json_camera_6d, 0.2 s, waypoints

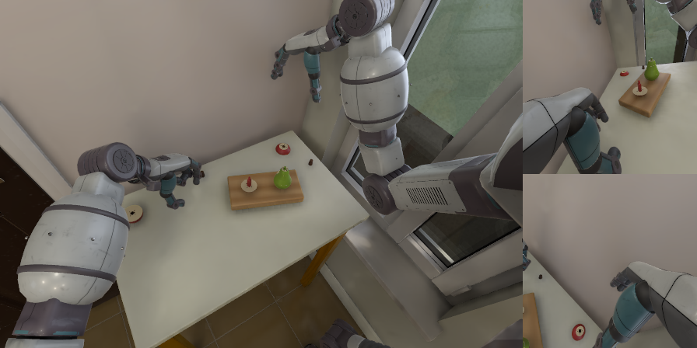R 95 -247 755, -7 60 79, -72 -58 38, 119, tips 21 -14 152, 30 130 154, 6 130 155. L -204 52 775, 18 67 72, -39 72 -57, 37, tips 23 -19 142, 23 -97 144, 9 -54 92. Camera 723, 6 -60 -79
{"right": {"position": [0.095, -0.247, 0.755], "rotation": [-0.691, 0.547, -0.473, -0.720, -0.580, 0.381], "gripper": 0.119, "thumb": [0.021, -0.014, 0.152], "index": [0.030, 0.130, 0.154], "middle": [0.006, 0.130, 0.155]}, "left": {"position": [-0.204, 0.052, 0.775], "rotation": [0.901, 0.180, -0.394, -0.394, 0.719, -0.573], "gripper": 0.037, "thumb": [0.023, -0.019, 0.142], "index": [0.023, -0.097, 0.144], "middle": [0.009, -0.054, 0.092]}}

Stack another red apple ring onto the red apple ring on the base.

{"right": {"position": [0.094, -0.247, 0.755], "rotation": [-0.691, 0.547, -0.472, -0.720, -0.580, 0.382], "gripper": 0.119, "thumb": [0.021, -0.014, 0.152], "index": [0.030, 0.130, 0.154], "middle": [0.006, 0.130, 0.155]}, "left": {"position": [-0.258, 0.061, 0.763], "rotation": [0.910, 0.156, -0.383, -0.369, 0.725, -0.582], "gripper": 0.037, "thumb": [0.023, -0.019, 0.142], "index": [0.023, -0.097, 0.144], "middle": [0.009, -0.054, 0.093]}}
